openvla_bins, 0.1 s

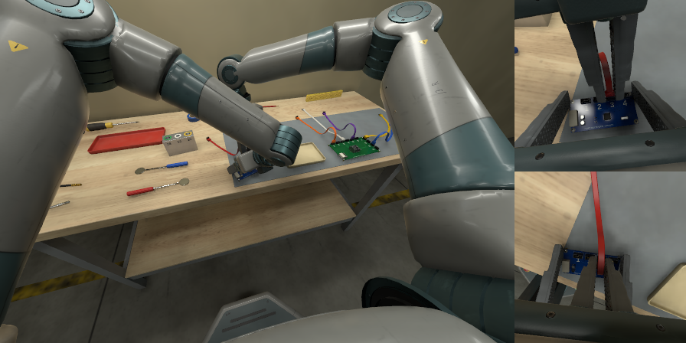R -32 -46 587, 10 79 61, 83 -40 39, 13. L -45 -26 597, -37 11 92, 83 -40 38, 99. Camera 434, 0 -69 -72

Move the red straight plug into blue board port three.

128 128 128 128 128 128 0 128 128 128 128 128 128 169
